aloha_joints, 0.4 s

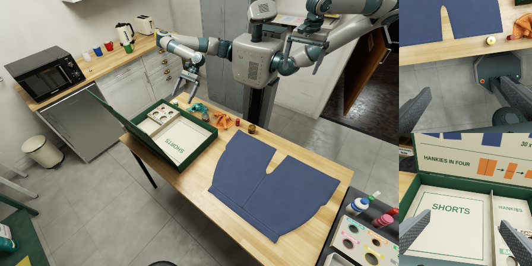R joints 113 49 -104 144 -126 85 -81, 571 -206 262, 75 0 -66, 0 -100 0, 128. L joints 19 133 23 122 -30 98 -142, 270 349 482, 0 0 -100, 0 -100 0, 128. Torso joints 673. Base. Camera 1166 576 978, -45 -50 -74, -66 75 -11
[0.335, 2.329, 0.406, 2.127, -0.529, 1.712, -2.471, 1.00, 1.980, 0.848, -1.809, 2.505, -2.205, 1.486, -1.419, 1.00, 0.673, 0.000, 0.000, 0.000]

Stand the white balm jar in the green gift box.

[0.333, 2.330, 0.407, 2.126, -0.530, 1.712, -2.472, 1.00, 2.052, 1.124, -1.869, 2.378, -1.844, 1.352, -1.848, 1.00, 0.673, 0.000, 0.000, 0.000]
